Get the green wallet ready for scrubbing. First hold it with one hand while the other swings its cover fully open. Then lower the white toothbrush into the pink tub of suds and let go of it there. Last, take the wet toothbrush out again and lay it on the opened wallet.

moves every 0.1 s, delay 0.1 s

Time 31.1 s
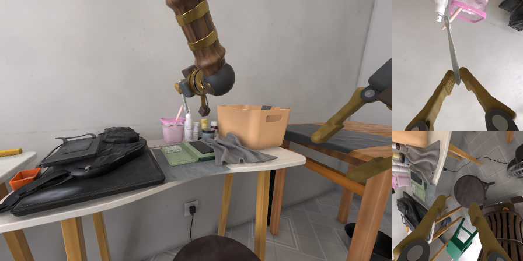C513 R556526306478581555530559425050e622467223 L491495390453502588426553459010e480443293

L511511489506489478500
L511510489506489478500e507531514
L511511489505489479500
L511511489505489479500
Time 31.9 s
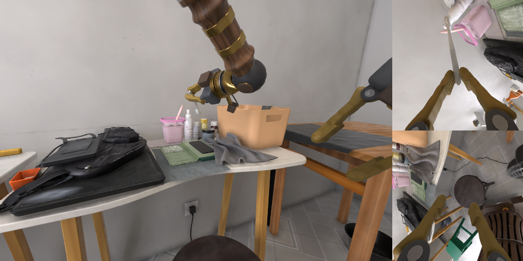C513 R556526306478581555530559425050e622467223 L499503383437518575471584455010e484452295

L511511488506489478500
L511511488506489478500
L510511488505489479500
L510512488505489479500
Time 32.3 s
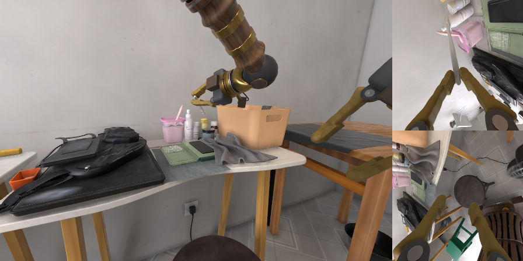C513 R556526306478581555530559425050e622467223 L503507380433530569498591459010e486455296

L509512489506489479500
L507513489506488478500
L504513490506489478500
L502513491506489478500
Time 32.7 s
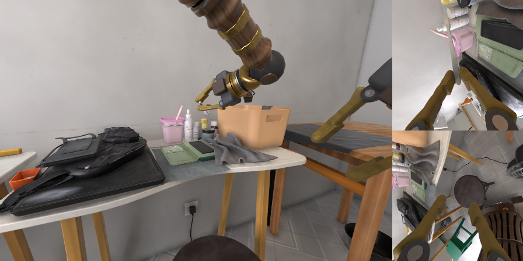C513 R556526306478581555530559425050e622467223 L506511377434542562525591466010e487458296

L501513492506489478500
L501513492505489479500e497520510
L502513492505489479500
L502514492505489479500
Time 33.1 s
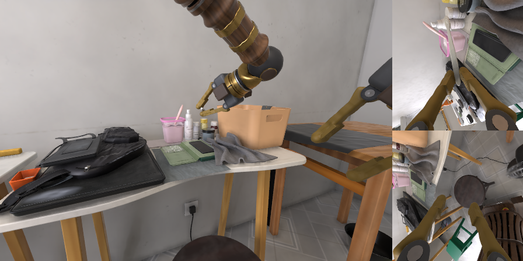C513 R556526306478581554530559425050e622467223 L508516376438554557550583476010e485457297

L502514493506489478500
L502513493506489478500
L502513493506489478500
L502513493506489478500
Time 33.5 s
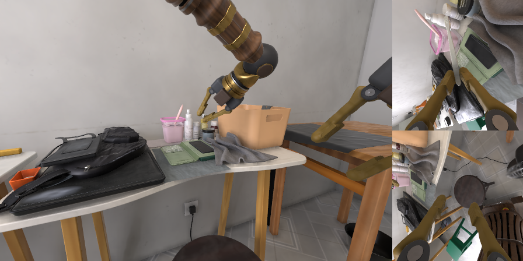C513 R556526306478581555530559425050e622467223 L509520374445564554571570489010e481456299

L503513493506489478500
L503513493506489478500
L503513494505489479500
L503514494505489479500e491513511
